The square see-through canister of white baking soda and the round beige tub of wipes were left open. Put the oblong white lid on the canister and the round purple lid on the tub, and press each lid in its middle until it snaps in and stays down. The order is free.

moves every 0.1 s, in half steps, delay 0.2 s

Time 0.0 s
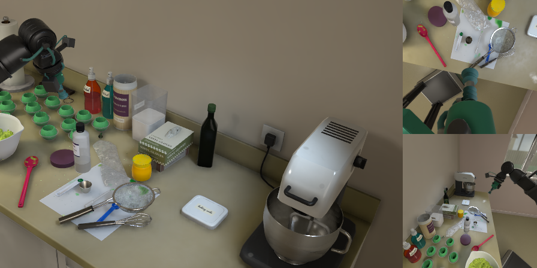C532 R423646510516593532599487488040e397612482

hold
R506504499500500498500
R516512500501500496500
R535524500501502494500
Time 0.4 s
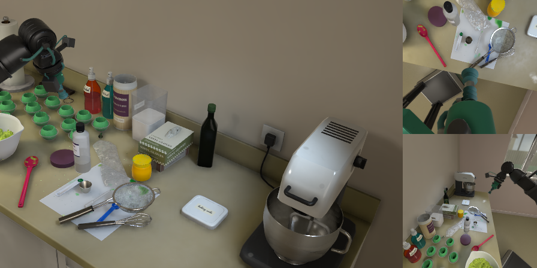C532 R423646510516593532598487488040e398612482

R556538499502502490500
R572552499500500490500
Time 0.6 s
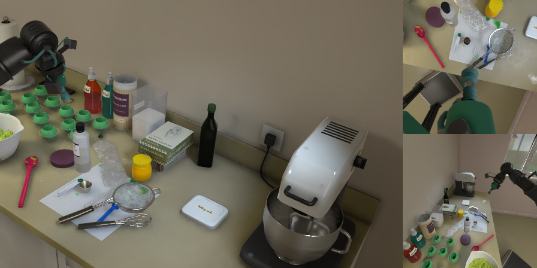C532 R426648511518593532598485488040e399614482

R582560499496498491500
R589562499494496490500
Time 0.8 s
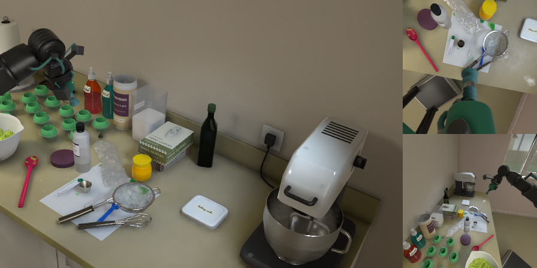C532 R434654510522592533597481488040e404619482

R593564498494494490500
R589562499494494492500
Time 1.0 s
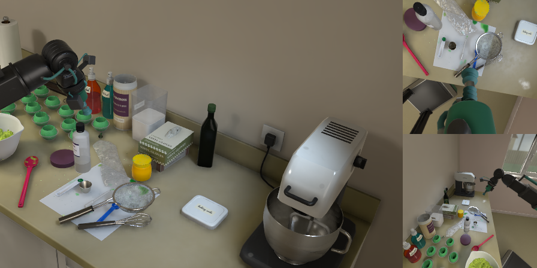C532 R443660510524592531597478489040e412624483

R591564499494494492500
R589562499494494490500
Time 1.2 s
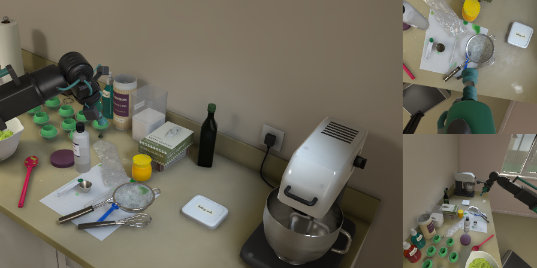C532 R453667510526592529597475492040e420630484

R589564499494494490500
R589564499492494492500
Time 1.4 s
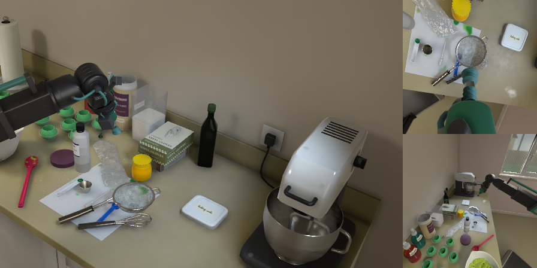C532 R462674510528592528596472495040e427635485

R591564499492494492500
R589562499494494492500
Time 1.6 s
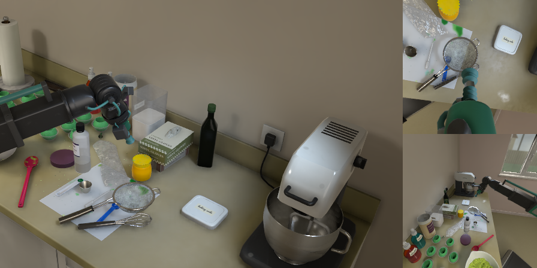C532 R471681510530592526595469498040e435641486

R589566497494492492500
R589566499494492492500
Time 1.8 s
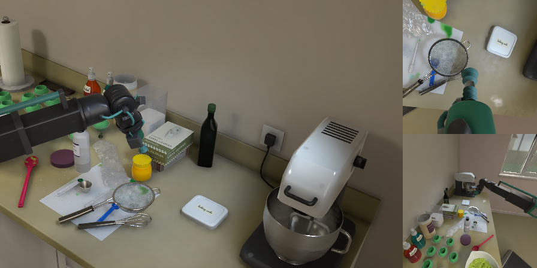C532 R481687510532591525594467501040e443647487

R591566499494494492500
R589566499494494492500
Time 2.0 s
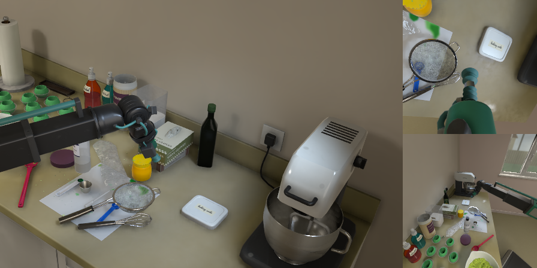C532 R490694510534591523593464504040e451653488

R587566498492494492500
R584564500490494500500
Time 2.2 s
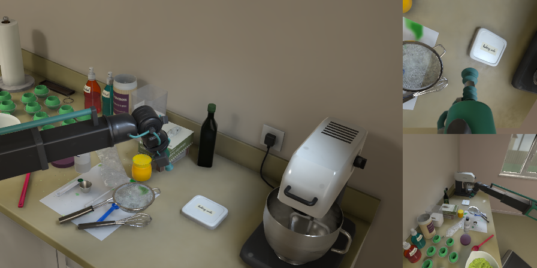C532 R499701510536591522592462507040e460659488

R581564499487496509500
R574562499486498517500
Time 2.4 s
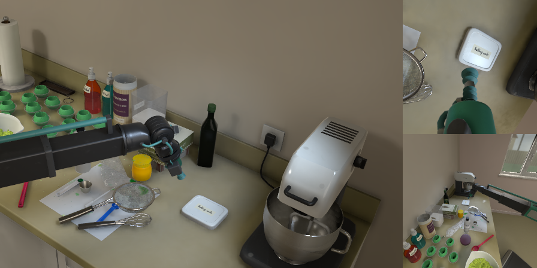C532 R508708510536591520592461511040e468665490

R566558499485498519500
R551544500488498516500
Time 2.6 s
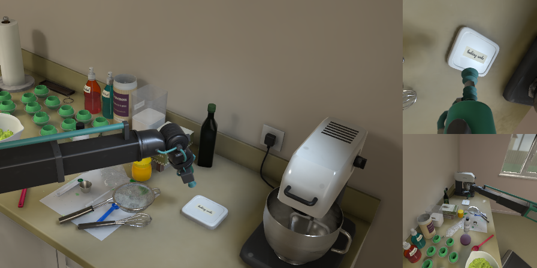C532 R516715509531594515594467513040e479669492

R533530500494500509500
R517516498
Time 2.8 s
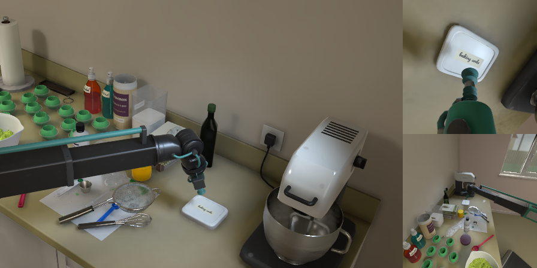C532 R522720509525596511595474515040e487673494

R506506499
R500500500500500500500
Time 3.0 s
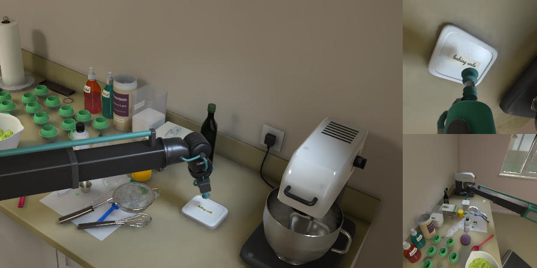C532 R524722509523597510596475515040e490675495

hold
R500500500
R500504500500500502500
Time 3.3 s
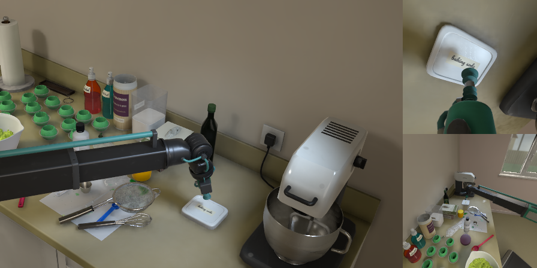C532 R524722509523597510596475515040e490675495

R500512498499500506500
R499520498495500513500
R499526498490500522460
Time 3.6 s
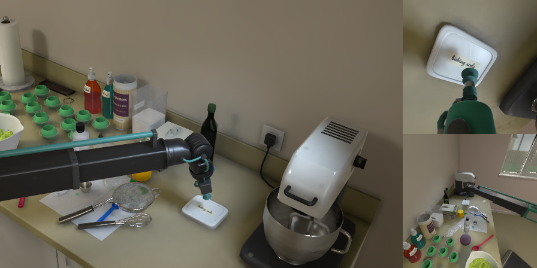C532 R524723509522597510596476515040e491676495

R499526498488500526500
R500524498490500524500
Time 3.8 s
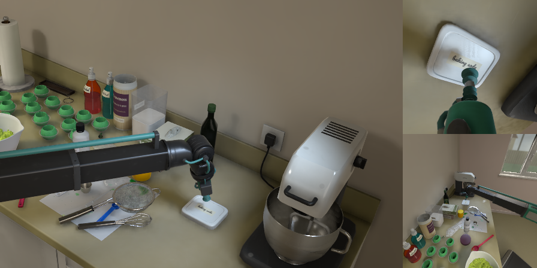C532 R524725509517598508597482516040e494677496

R499524498491500519500
R499528498495500511500
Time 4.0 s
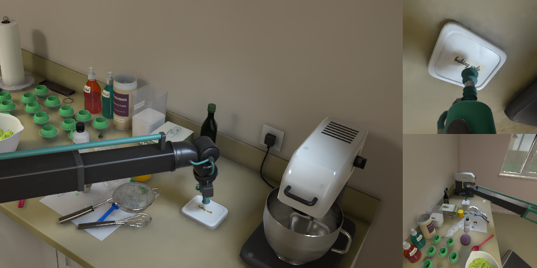C532 R524728509508600503598492517040e498679498

R498526500497500505500
R500520500
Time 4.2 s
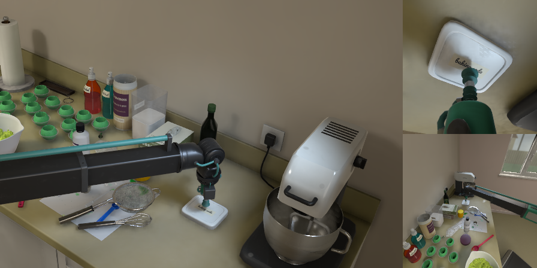C532 R524730509502600501599498517000e501682499

R502514500
hold
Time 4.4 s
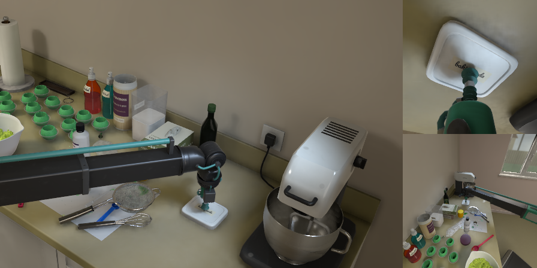C532 R524733509500600500599500517000e501684499

hold
R500502500
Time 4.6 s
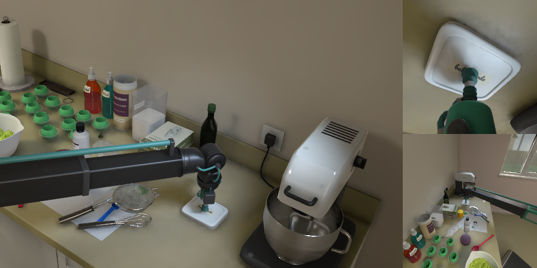C532 R524734509500600500599500517000e501684499

R500496500
R500484500
R500468500
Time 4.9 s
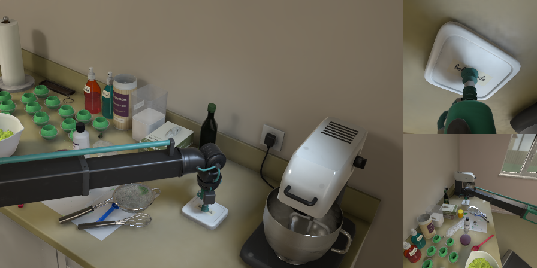C532 R524734509500600500599500517000e501684499

R500452500
R500450500
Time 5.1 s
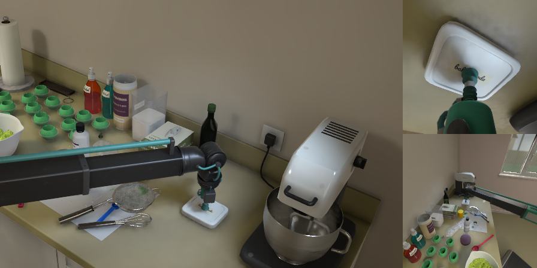C532 R524731509500600500599500517000e501681499

R500460500
R500476500
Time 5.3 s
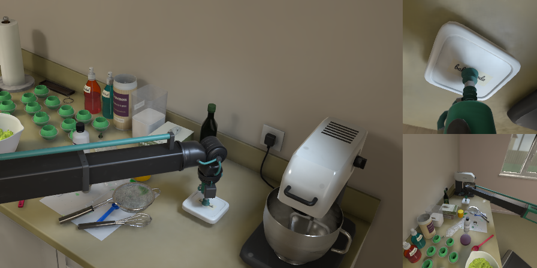C532 R524725509500600500599500517000e501676499

hold
hold
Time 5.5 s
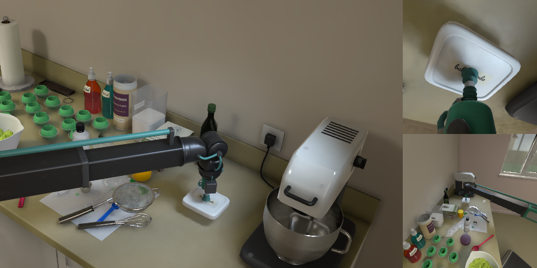C532 R524723509500600500599500517000e501674499

hold
R496492507
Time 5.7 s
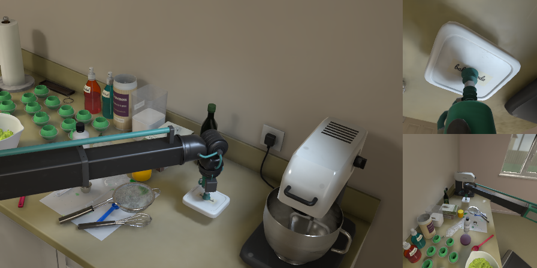C532 R524722509500600500599500517000e501674499

R488482518502500499500
R475466535504496491500
R466454547508492483500
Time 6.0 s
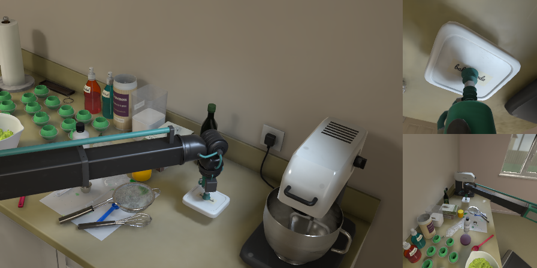C532 R523721509500600500599500517000e500672500

R465448553510486476500
R465450551513482472500
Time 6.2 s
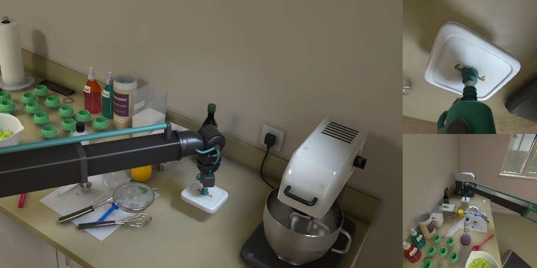C532 R520717514504600502598495518000e494668503

R465452553513478472500
R468458548511476472500
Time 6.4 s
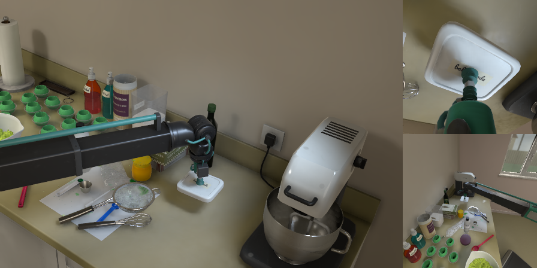C532 R517712519513599506596485523000e486664506

R470458548509474473500
R470460546506472475500
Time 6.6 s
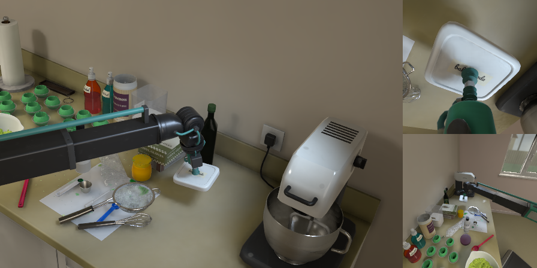C532 R513707524522597512592475530000e479661508

R470460548504470476500
R467460552499468479500
